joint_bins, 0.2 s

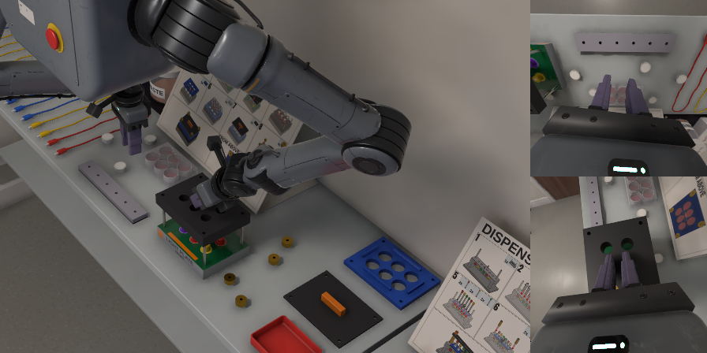R joints 53 36 -127 107 0 -16 -139, 214 -13 139, 0 66 -76, 100 0 0, 16. L joints -39 1 -3 118 6 -80 -13, 201 238 131, 0 0 -100, 17 99 0, 29. Torso joints 728. Base. Camera -608 -1149 1381, 51 58 -64, 77 -63 4

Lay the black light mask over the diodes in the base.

125 126 128 123 130 130 127 0 128 128 128 128 128 128 128 78 128 128 128 128
